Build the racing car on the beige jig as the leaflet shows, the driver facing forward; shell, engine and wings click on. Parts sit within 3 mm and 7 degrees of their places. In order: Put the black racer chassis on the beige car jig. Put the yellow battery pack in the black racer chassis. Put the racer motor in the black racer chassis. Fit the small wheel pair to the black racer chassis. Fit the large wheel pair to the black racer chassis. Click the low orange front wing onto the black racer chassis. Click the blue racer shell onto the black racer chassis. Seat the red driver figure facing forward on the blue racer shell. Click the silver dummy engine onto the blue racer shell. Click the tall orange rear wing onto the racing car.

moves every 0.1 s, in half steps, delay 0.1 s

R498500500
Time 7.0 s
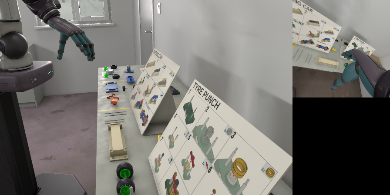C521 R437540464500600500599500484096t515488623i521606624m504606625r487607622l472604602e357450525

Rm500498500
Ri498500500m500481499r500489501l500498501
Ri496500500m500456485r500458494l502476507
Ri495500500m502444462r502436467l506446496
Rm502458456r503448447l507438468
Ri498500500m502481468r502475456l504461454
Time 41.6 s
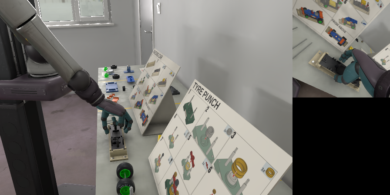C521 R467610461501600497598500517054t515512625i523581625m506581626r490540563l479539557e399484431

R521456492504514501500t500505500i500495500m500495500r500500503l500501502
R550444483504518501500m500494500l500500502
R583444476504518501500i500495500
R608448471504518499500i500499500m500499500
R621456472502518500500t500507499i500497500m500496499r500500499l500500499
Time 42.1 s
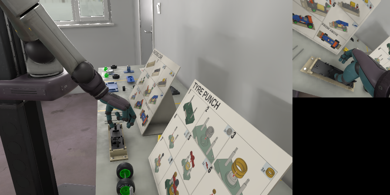C521 R476601458500600499600500507044t516516625i523576625m506575626r490540566l479539560e404474440

R625466474502518498500t500503500i500499500m500498500r499500500l500501500
R624478478500518498500t500508499i500495500m500495499r500500498l500501498
R621490481500518498500t499498500i500501500m500502500r500500501l500500501
R603510484500514500500
R576536490500510500500
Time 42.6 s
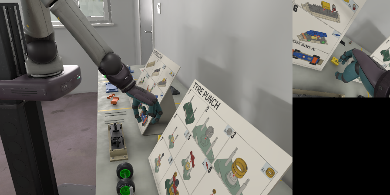C521 R501596453500600500600500495036t515522624i523573625m506573625r490540565l478539559e424472450

R543548493
R520544496498504498500
R506530499
R500516500
R500508500
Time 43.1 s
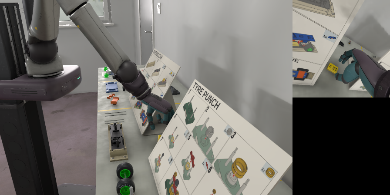C521 R509604452500600500600500491041t515519624i523575625m506575625r490540566l478539560e433478448

R498504500500500500500
hold
hold
hold
R501510504
R502522508
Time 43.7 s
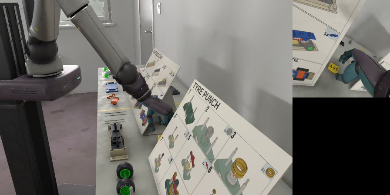C521 R509605452500600500600500491041t515519624i523575625m506575625r490540566l478539560e433479448

R504536509
R504544509t500505500i500495500m500495500
R503544505e517540472
R501536504i500495500m500495500e513536475
R500522500t500504500i500495500m500495500e506524482
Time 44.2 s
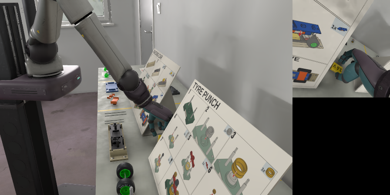C521 R510612454500600500600500491033t515523624i523571625m506571625r490540566l478539560e437486444

Ri500495500m500495500
Rt500503500i500495500m500495500
Rt500499500i500499500m500499500
Rt500505499i500498499m500498499r500500499l501500499
Rt501511497i500496498m500496498r500500497l501500497
Rt501515496i499494498m500494497
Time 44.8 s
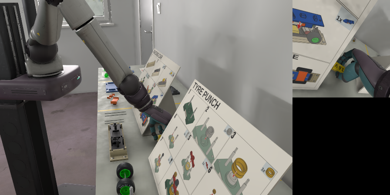C521 R510614454500600500600500491027t515525624i524566625m506566625r490540565l479539559e437487443

Rm500494498r500500497l501500497
Rt501513497i499494499r500500497l501500497
Rr500500497
R498490500r500500497l500500498
R498472500r500500497l500500498
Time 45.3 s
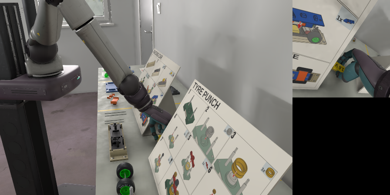C521 R510614454500600500600500491026t515526624i523566625m507566625r490540561l479539555e437487443

R498444500
R498416502r500501497l500501498
R488400502500498500500
R470398504498494502500
R446416505499490504500
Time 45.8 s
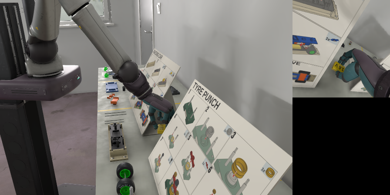C521 R509599454500600500600500492026t515526624i523566625m507566625r491541557l479540552e431474451

R424442506497486505500i499493498r499501499l500501499
R409468507495484505500
R400486509495482505500
R398494509495482507500r500502499l500501499
R396498510495482507500
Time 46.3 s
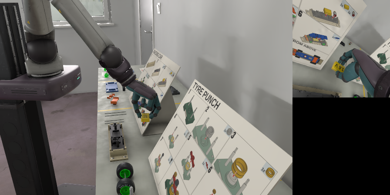C521 R491591455497600496600503503025t515526624i523566625m507566625r490542556l478541551e415466453

R398502509495482507500
R398510509495482505500
R406528510495484505500
R422550506495486505500
R446564505
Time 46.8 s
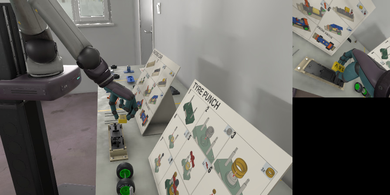C521 R472595456494599492599508514025t515526624i523566625m507566625r490543556l478542550e402467449

R470564502498494502500
R486550503
hold
hold
hold
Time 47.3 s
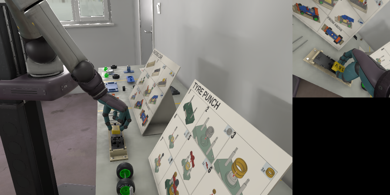C521 R468604457493599491598509517025t515526624i523566625m507566625r490543556l478542550e404473441

hold
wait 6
R500502500
R500504500
R500508500
R500508500
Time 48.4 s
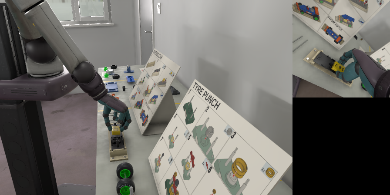C521 R468605457493599491598509517025t515526624i523566625m507566625r490543556l478542550e405474441

R500506500
R500504502
R501502504
R504500507
R501502506502498498500
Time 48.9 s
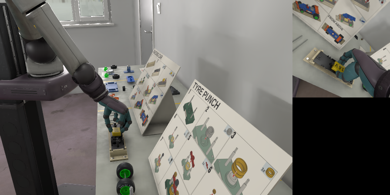C521 R468606457493599491598509517025t515526624i523566625m507566625r490543556l478542550e406475440

R498502502505498495500
R496506499511500492500
R495506495512500489500
R495506495512500489500
R495504495511500492500
